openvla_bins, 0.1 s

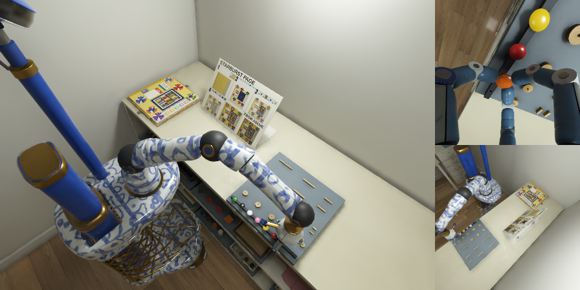R 245 357 902, 0 62 79, 73 -54 42, 17, tips 0 -22 133, 12 7 132, -12 8 132. Base. Camera 983, 0 -62 -79

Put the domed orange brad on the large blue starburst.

117 117 136 128 126 125 5 128 128 128 128 128 128 128 128 128 128 128 128
